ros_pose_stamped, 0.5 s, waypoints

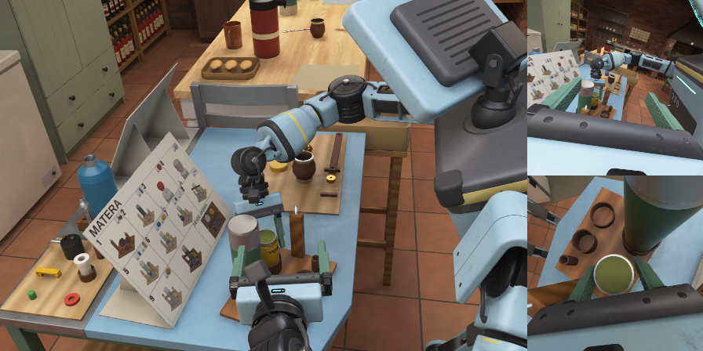R 532 -31 91, -27 45 -85, 85 52 1, 64. L 406 281 384, 21 -98 -7, -98 -21 5, 110. Base. Camera 254 812 909, 25 -78 -57, -96 -25 -8
right_pose: {position: {x: 0.5317, y: -0.0315, z: 0.0913}, orientation: {x: -0.470, y: -0.840, z: -0.136, w: 0.236}}
right_gripper: {position: 0.0642}
left_pose: {position: {x: 0.4063, y: 0.2806, z: 0.3839}, orientation: {x: 0.579, y: -0.447, z: 0.520, w: 0.442}}
left_gripper: {position: 0.1100}
base: {forward: 0.0000, left: 0.0000, turn_left: 0.000}

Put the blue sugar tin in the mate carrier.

right_pose: {position: {x: 0.5320, y: -0.0317, z: 0.1011}, orientation: {x: -0.470, y: -0.839, z: -0.136, w: 0.236}}
right_gripper: {position: 0.0682}
left_pose: {position: {x: 0.4064, y: 0.2806, z: 0.3839}, orientation: {x: 0.579, y: -0.447, z: 0.520, w: 0.442}}
